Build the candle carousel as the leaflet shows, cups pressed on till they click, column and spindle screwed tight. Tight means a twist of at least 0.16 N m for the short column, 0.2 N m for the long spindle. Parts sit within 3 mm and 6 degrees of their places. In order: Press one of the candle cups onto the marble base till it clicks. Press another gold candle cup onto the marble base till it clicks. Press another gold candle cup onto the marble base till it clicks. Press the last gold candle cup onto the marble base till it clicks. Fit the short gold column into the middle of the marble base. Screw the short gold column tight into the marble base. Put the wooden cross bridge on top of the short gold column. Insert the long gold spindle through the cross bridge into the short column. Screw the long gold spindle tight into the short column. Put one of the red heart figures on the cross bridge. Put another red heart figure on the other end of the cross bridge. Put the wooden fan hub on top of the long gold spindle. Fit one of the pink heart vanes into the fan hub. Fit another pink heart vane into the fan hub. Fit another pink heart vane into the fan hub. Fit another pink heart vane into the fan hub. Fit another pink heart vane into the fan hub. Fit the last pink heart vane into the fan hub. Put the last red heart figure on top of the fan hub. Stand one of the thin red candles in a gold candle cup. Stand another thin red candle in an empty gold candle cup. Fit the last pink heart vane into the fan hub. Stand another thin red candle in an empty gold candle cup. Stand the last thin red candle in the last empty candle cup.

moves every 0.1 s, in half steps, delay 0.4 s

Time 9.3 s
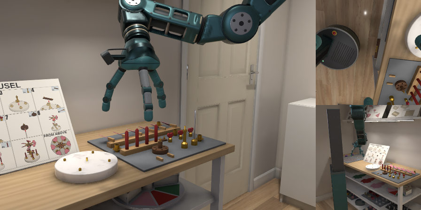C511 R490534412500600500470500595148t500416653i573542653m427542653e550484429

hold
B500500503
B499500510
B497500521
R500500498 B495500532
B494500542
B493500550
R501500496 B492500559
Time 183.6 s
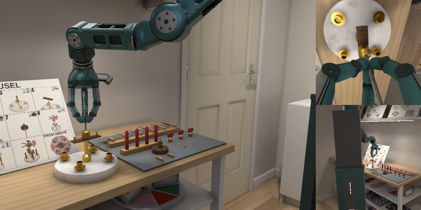C511 R446550454505597478521478405004t500490653i510506653m491505653e509483428

R502500500500520500500
R504498499500546500500t500519488m527485478
R504498499500576500500t500519488m527485478
R504498499498600500500
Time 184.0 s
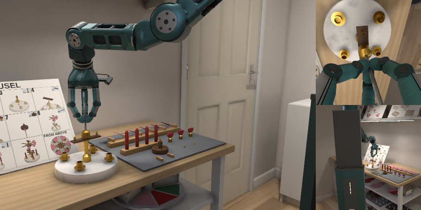C511 R446550454505597478521478405000t500493651i508505652m493504652e509484428

R504498497498612498500t500520486i470483475m529484476
R504498497500614498500t500523484i467481471m532482472
R505498495500616498500t500526481i465480466m535481467
R503498494500616500500t500527480i463479464m536480465
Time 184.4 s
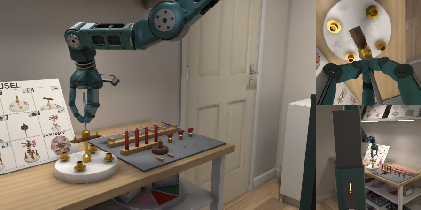C511 R446550454497597478491478403000t500493651i508505652m493504652e508483428

R501498494498614500500m536480465
R501498494498614500500m536480465
R499498494500616500500
R499498494500616500500
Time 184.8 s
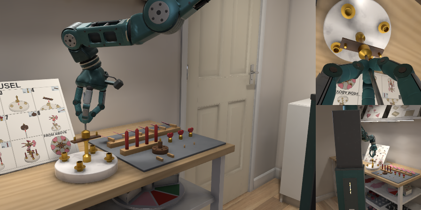C511 R447550453482597487423478441000t500494651i508504652m493504652e505478429

R497498496498616500500
R497498496498614500500
R494498497500616502500
R494498497500616502500
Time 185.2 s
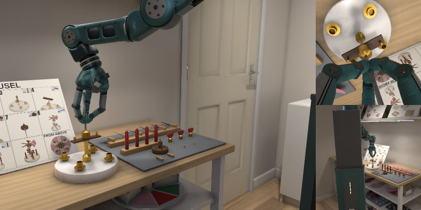C511 R447550453478597505404477518000t500494651i508505652m493504652e503475431

R494498499500616502500t500526482i463480464m536480465
R494498499500616500500i463480464m536481465
R494498501500614500500i463480464m536481465
R496498503500614502500i463480463m536481464
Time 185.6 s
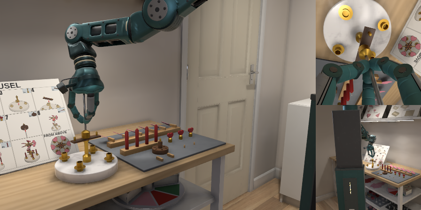C511 R447550452491597521458477588000t500494650i508505652m493504652e504476432

R496498503500614502500i462480463m537481464
R497498504500616502500i463480464m537481465
R497498504500616500500i463480464m537481464
R499498504500612500500t500525482i463480464m537481465
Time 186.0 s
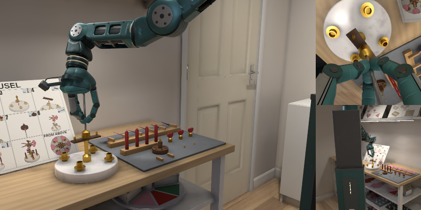C511 R446550452510597521537477590000t500494651i508505652m493504652e507480432

R499498504502594500500i463480464m537481465
R502498502502570500500i462480464m537481465
R502498502500538500500t500523483i464481466m535482467
R500498500500514500500t500518488i469484475m530486475
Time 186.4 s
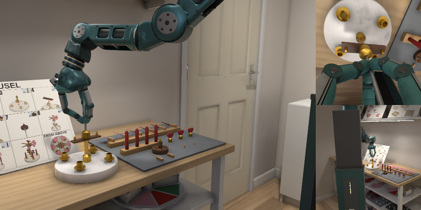C511 R446550453522597507592477533000t500494651i508505652m493504652e510484430

Rt500517490i471485477m529487478
Ri470485476m529487477
Rt500517489i470485476m529487477
Ri470485476m529487477
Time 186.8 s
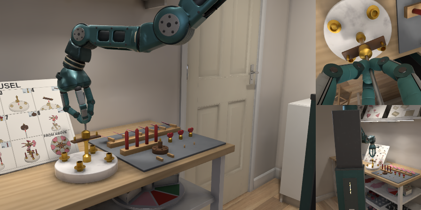C511 R445551453522597497597477491000t500494651i508505652m493504652e511485429

Rt500510494i482491488m517492489
R502498500t500501499i498499499m502499499
Rt500499500i501500500m499500500
Rt500499500i501501500m499501500
Rt500499499i501501499m499501499
Rt500498499i502501499m499501499
Rt500494500i504502499m496502499
